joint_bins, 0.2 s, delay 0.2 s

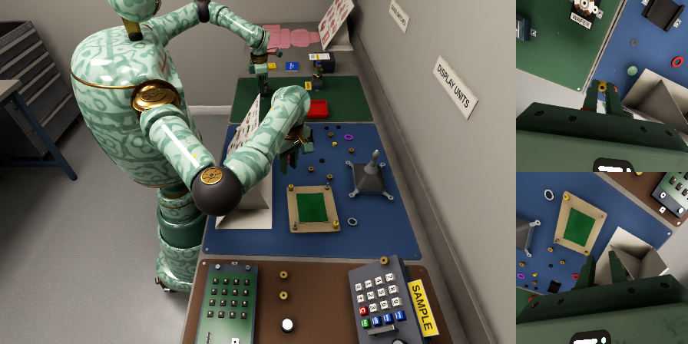R joints 92 83 -83 126 -126 115 -103, 340 -371 252, 0 0 -100, -95 -31 0, 25. L joints 100 36 -105 102 121 -94 82, 458 159 194, 0 0 -100, -20 -98 0, 14. Torso joints 419. Base. Camera 75 -914 848, 21 67 -71, 93 -35 -5

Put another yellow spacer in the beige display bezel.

128 128 128 128 128 128 128 58 128 128 128 128 128 128 128 23 128 129 125 106
